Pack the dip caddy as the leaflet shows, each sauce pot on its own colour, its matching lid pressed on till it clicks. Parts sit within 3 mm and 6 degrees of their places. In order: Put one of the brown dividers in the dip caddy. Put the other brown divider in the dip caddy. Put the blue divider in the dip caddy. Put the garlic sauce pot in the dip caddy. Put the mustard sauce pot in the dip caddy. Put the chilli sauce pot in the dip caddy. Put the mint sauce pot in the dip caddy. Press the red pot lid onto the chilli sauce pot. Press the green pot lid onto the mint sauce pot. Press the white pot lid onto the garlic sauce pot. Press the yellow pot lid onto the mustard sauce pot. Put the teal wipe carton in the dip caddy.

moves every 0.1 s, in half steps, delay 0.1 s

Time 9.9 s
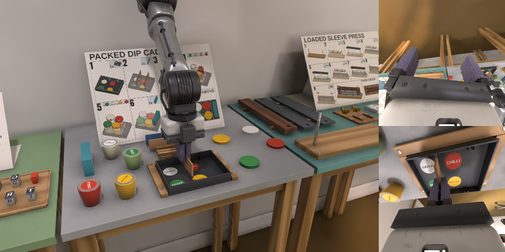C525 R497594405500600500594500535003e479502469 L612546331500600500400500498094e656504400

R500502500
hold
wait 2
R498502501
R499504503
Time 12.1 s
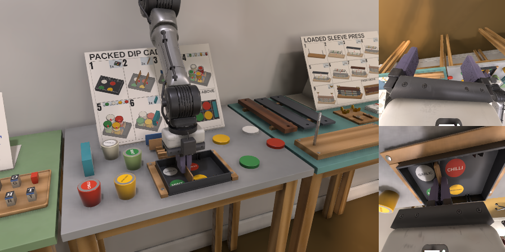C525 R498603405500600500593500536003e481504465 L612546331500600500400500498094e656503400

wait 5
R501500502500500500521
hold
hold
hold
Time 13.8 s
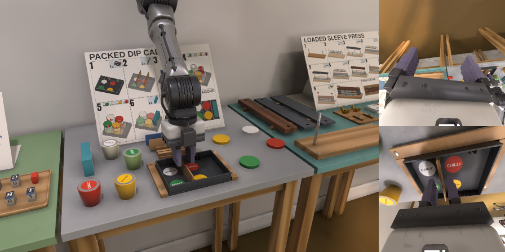C525 R497595405500600500592500538024e479502468 L612546331500600500400500498094e656504400

R482460543500444500500
R475482557500426500500
R471494565500416500500
R470500567500412500500
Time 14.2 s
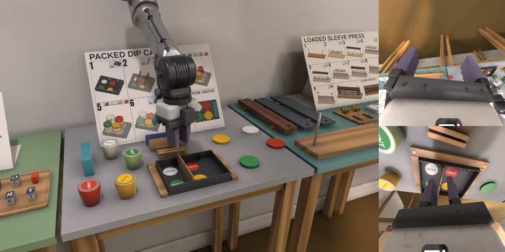C525 R493587414500600500569500572024e465494472 L612546331500600500400500498094e656504400

R470500567500412500500
R470500567500412500500
R472500567500414500500
R476500556500424500500
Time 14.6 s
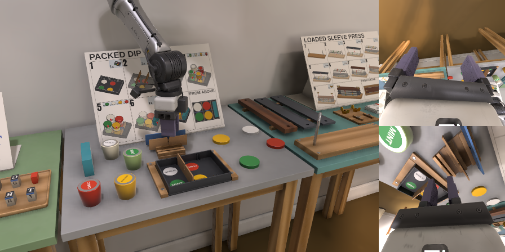C525 R487588428500600500513501599024e449483469 L612546331500600500400500498094e656504400

R481500546500438500500
R486504532500458500500
R491506519502476499500
R497508508502490499500
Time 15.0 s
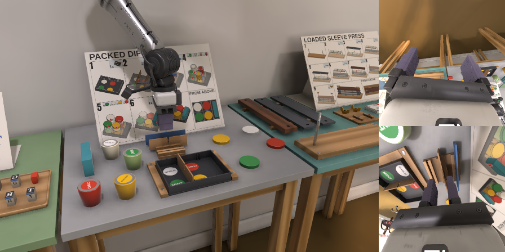C525 R483588437500600499473501596024e441478466 L612546331500600500400500498094e656503400

R498510501
R501510502
R501508502
hold
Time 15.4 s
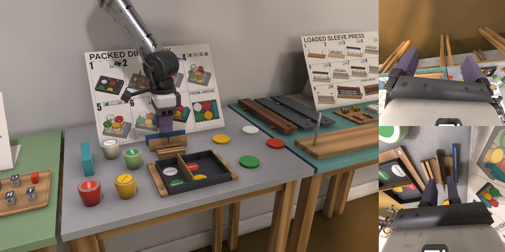C525 R483590438500600500470500596024e441478465 L612546331500600500400500498094e656504400

hold
hold
R501512497
R501526497
R503538497
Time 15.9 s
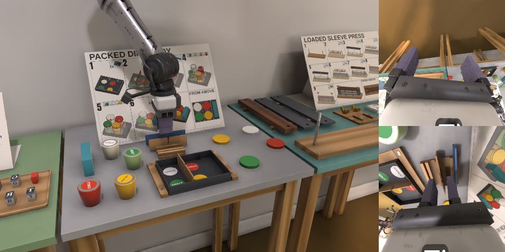C525 R483592438500600500471500596024e442479464 L612546331500600500400500498094e656503400

R501544497501500502500
R501540497
R500530500500500500476
R500516500
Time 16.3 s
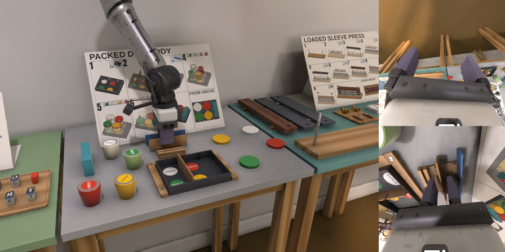C525 R484600437499600500471500596024e447485463 L612546331500600500400500498094e656504400

R498506501
hold
hold
hold
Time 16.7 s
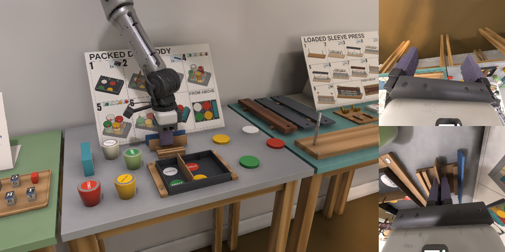C525 R483601437500600500471500596003e448486463 L612546331500600500400500498094e656503400

R500498500
R500488500
R500474500500502500500
R505460496500510500500e488478518
